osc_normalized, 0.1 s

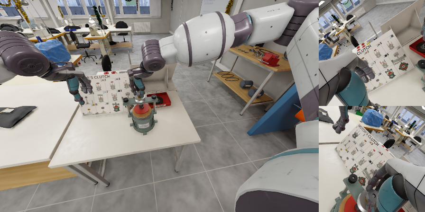R 696 -170 274, 0 2 -100, 98 17 0, 22, tips 16 36 152, 35 77 154, 8 82 155. L 749 82 315, 0 0 -100, -95 31 0, 68, tips 21 -14 153, 34 -102 154, 9 -102 154. Camera 211 -40 631, 65 -34 -68, -47 -88 0

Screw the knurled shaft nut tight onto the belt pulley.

[0.000, 0.002, 0.000, 0.000, 0.000, 0.000, 0.88, -0.024, -0.048, 0.028, 0.006, 0.018, 0.011, 0.001, 0.024, 0.016, 0.000, 0.002, 0.000, 0.000, 0.000, 0.000, -0.14, 0.000, 0.000, 0.000, 0.000, 0.000, 0.000, 0.000, 0.000, 0.000]
